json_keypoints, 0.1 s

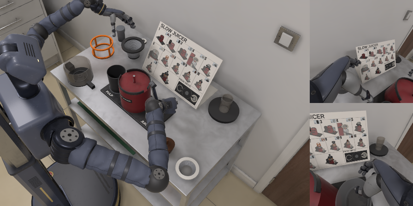R 569 -136 113, 12 57 -81, 94 -34 -10, 39, tips 15 20 124, 24 73 125, 6 74 125, -10 40 63, -21 39 58. L 598 257 290, 0 -64 -77, -100 0 0, 96, tips 15 12 123, 21 -106 124, 4 -106 125, -13 -107 122, -28 -104 102. Base. Camera 34 -786 1245, 35 48 -80, 81 -59 1
{"right": {"points": [554.9, -204.1, 210.2, 541.6, -125.8, 115.6, 596.5, -145.5, 109.8], "thumb": [15.1, 20.2, 124.3], "index": [23.8, 73.5, 125.3], "middle": [6.3, 74.1, 125.0], "ring": [-10.0, 40.2, 63.2], "little": [-21.4, 39.0, 58.3]}, "left": {"points": [597.5, 334.3, 381.4, 539.9, 256.8, 289.5, 655.9, 257.2, 289.6], "thumb": [15.0, 12.0, 123.1], "index": [21.1, -105.7, 124.2], "middle": [4.0, -106.2, 125.3], "ring": [-12.5, -106.9, 121.5], "little": [-28.1, -104.4, 102.2]}, "base": [0.0, 0.0, 0.000]}

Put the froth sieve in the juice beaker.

{"right": {"points": [548.7, -221.0, 243.8, 534.4, -143.1, 148.3, 592.9, -164.7, 142.5], "thumb": [15.1, 18.0, 124.0], "index": [23.8, 75.6, 125.0], "middle": [6.2, 76.1, 124.8], "ring": [-10.0, 40.2, 65.2], "little": [-20.7, 39.1, 58.9]}, "left": {"points": [597.2, 334.1, 381.5, 539.6, 256.6, 289.6, 655.6, 257.0, 289.8]}}
